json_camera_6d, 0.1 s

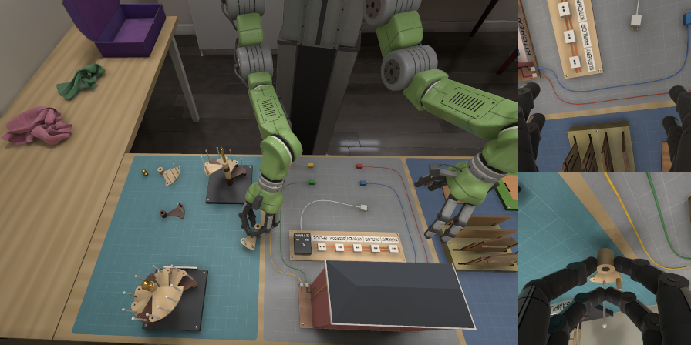R -12 154 715, -25 82 51, 84 45 -32, 12, tips 18 -13 147, 18 15 146, -18 6 146, -18 -5 146. L 421 88 637, -16 61 78, 23 -75 62, 126, tips 18 74 147, 18 -74 147, -18 -74 147, -18 74 147. Base. Camera 734, -3 -54 -84
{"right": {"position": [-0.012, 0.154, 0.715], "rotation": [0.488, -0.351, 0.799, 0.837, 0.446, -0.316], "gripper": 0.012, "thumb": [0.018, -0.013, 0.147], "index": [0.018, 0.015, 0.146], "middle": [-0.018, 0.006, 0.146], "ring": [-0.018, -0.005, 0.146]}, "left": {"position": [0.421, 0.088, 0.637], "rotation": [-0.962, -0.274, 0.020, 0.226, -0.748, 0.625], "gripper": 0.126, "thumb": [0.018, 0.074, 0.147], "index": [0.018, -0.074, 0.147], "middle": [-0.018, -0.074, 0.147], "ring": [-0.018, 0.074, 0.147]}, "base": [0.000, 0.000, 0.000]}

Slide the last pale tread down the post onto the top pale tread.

{"right": {"position": [-0.021, 0.113, 0.688], "rotation": [0.505, -0.331, 0.797, 0.823, 0.463, -0.330], "gripper": 0.000, "thumb": [0.018, -0.004, 0.142], "index": [0.018, 0.002, 0.141], "middle": [-0.018, -0.006, 0.140], "ring": [-0.018, 0.007, 0.140]}, "left": {"position": [0.421, 0.088, 0.637], "rotation": [-0.962, -0.273, 0.021, 0.226, -0.747, 0.626], "gripper": 0.126, "thumb": [0.018, 0.074, 0.147], "index": [0.018, -0.074, 0.147], "middle": [-0.018, -0.074, 0.147], "ring": [-0.018, 0.074, 0.147]}, "base": [0.000, 0.000, 0.000]}
